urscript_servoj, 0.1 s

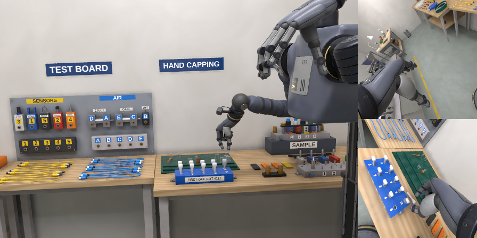R joints -35 40 15 141 11 -97 76, 284 -402 138, -6 8 -99, 51 -85 -10, 14, tips 15 26 124, 16 66 126, 6 44 74, -10 40 66, -22 39 60. L joints 68 122 -30 139 112 -73 29, 291 365 485, 0 0 -100, -100 0 0, 96, tips 15 12 123, 21 -106 124, 4 -106 125, -13 -107 122, -28 -104 102. Torso joints 808. Base. Camera 539 986 505, -4 -99 -17, -100 4 -4
servoj([-0.6168, 0.6980, 0.2646, 2.4570, 0.1976, -1.6874, 1.3247]) # right
rq_move(218) # right
set_thumb([0.015, 0.026, 0.124]) # right
set_index([0.016, 0.066, 0.126]) # right
set_middle([0.006, 0.044, 0.074]) # right
set_ring([-0.010, 0.040, 0.066]) # right
set_little([-0.022, 0.039, 0.060]) # right
servoj([1.1874, 2.1281, -0.5190, 2.4255, 1.9593, -1.2822, 0.5102]) # left
rq_move(0) # left
set_thumb([0.015, 0.012, 0.123]) # left
set_index([0.021, -0.106, 0.124]) # left
set_middle([0.004, -0.106, 0.125]) # left
set_ring([-0.013, -0.107, 0.122]) # left
set_little([-0.028, -0.104, 0.102]) # left
set_torso([0.808])
set_base([0.000, 0.000, 0.0000])

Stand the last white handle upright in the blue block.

servoj([-0.6888, 0.6683, 0.3460, 2.4661, 0.1556, -1.6971, 1.4651]) # right
rq_move(219) # right
set_thumb([0.015, 0.027, 0.125]) # right
set_index([0.015, 0.067, 0.126]) # right
set_ring([-0.010, 0.040, 0.067]) # right
set_little([-0.021, 0.039, 0.060]) # right
servoj([1.1866, 2.1275, -0.5171, 2.4248, 1.9594, -1.2831, 0.5105]) # left
set_base([0.000, 0.000, 0.0003])
